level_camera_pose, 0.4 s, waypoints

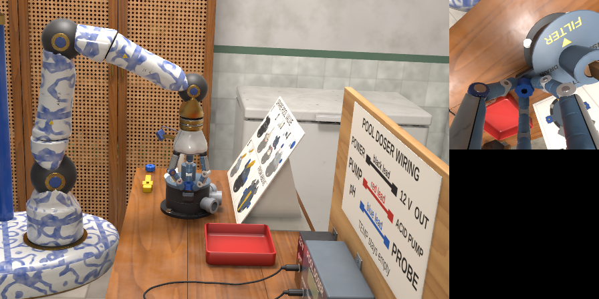R -62 561 1481, 0 100 1, 85 0 53, 24, tips 0 -20 146, 18 10 146, -17 10 146. Camera 1507, 2 30 95, 100 -6 0
R485640620500600501585500553024t500500500i500500500m500500500

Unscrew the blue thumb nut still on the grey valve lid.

R485640620499600500512500599010t500512495i485491492m517492492
